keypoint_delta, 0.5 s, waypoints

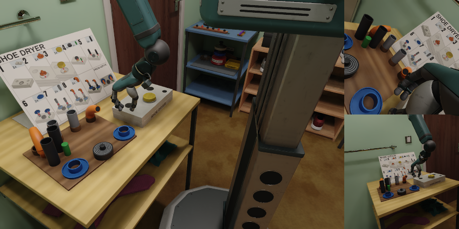R -152 469 683, 1 100 1, -97 0 23, 25, tips 15 27 123, 24 67 125, 7 67 125. Base. Camera 577, 1 59 81, 100 -2 0

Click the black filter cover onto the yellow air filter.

R439530373504501514493500482t500500501i500500500m500499500
